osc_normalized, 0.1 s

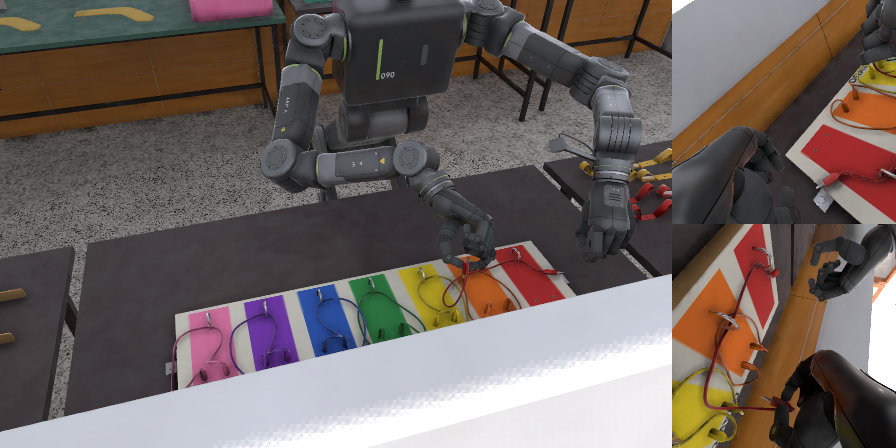R 700 -102 107, 79 -37 -50, 42 91 0, 0, tips 18 35 106, 19 56 108, 7 45 65, -10 42 58, -21 40 53. L 696 138 79, 8 -14 -99, -91 39 -13, 10, tips 17 -29 106, 18 -65 107, 6 -44 74, -10 -40 66, -21 -40 59. Base. Camera 1248 -473 748, -74 19 -65, 26 97 -1

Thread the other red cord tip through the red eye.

[-0.001, 0.126, -0.006, 0.000, 0.000, 0.000, 1.00, 0.000, 0.000, 0.000, 0.000, 0.000, 0.000, 0.000, 0.000, 0.000, 0.000, 0.000, 0.000, 0.000, 0.000, 0.000, 0.017, 0.038, 0.003, 0.059, -0.059, -0.073, 0.78, 0.000, 0.000, 0.000, 0.000, 0.000, 0.000, 0.000, 0.000, 0.000, 0.000, 0.000, 0.000, 0.000, 0.000, 0.000, 0.000, 0.000, 0.000]
